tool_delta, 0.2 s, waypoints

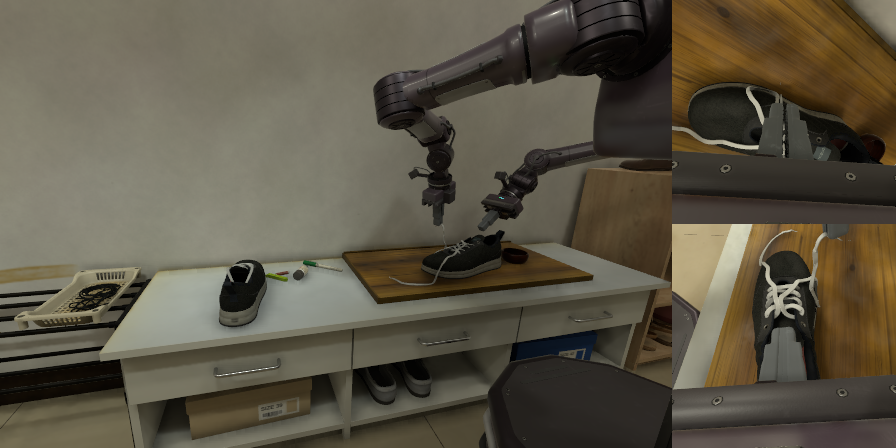R 470 252 976, -69 64 -33, -43 0 90, 0. L 327 238 978, 14 95 26, 73 -28 62, 2. Base. Camera 808, 1 25 97, 100 -2 0

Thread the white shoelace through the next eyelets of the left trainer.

R500500500500500500501 L451513497495494504502 B500500500
